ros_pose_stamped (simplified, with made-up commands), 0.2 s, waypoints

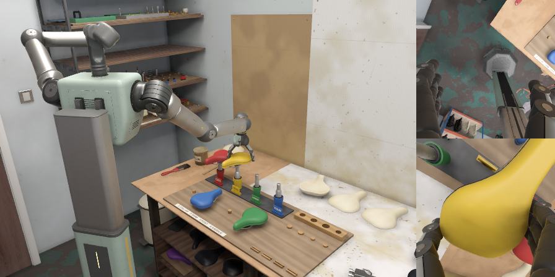R 618 -457 201, -2 3 -100, -8 100 4, 119, tips 0 -72 145, 23 64 147, 0 65 148, -23 63 147. L 451 262 602, 0 0 -100, 0 -100 0, 126, tips 0 76 145, 23 -74 147, 0 -74 147, -23 -74 147. Base. Camera -1207 -859 1059, 89 29 -36, 29 -96 -5
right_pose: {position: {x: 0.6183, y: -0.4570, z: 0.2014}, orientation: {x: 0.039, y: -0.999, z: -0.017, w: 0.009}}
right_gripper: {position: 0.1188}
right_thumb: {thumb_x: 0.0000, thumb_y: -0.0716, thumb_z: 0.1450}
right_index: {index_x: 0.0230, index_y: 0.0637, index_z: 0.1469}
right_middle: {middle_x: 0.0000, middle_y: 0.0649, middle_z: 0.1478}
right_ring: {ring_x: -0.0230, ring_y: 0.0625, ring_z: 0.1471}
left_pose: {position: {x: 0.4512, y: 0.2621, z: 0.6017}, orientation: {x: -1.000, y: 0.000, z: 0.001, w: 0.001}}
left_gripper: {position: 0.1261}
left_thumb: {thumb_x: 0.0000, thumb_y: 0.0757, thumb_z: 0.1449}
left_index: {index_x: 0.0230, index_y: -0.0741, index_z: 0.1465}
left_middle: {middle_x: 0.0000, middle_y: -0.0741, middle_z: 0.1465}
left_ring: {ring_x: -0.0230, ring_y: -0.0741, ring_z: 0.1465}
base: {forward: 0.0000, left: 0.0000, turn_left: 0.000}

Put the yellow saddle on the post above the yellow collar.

right_pose: {position: {x: 0.6185, y: -0.4571, z: 0.1969}, orientation: {x: 0.039, y: -0.999, z: -0.017, w: 0.009}}
right_gripper: {position: 0.1039}
right_thumb: {thumb_x: 0.0000, thumb_y: -0.0481, thumb_z: 0.1497}
right_index: {index_x: 0.0230, index_y: 0.0484, index_z: 0.1494}
right_middle: {middle_x: 0.0000, middle_y: 0.0542, middle_z: 0.1498}
right_ring: {ring_x: -0.0230, ring_y: 0.0488, ring_z: 0.1490}
left_pose: {position: {x: 0.4507, y: 0.2622, z: 0.6019}, orientation: {x: -1.000, y: 0.000, z: 0.001, w: 0.001}}
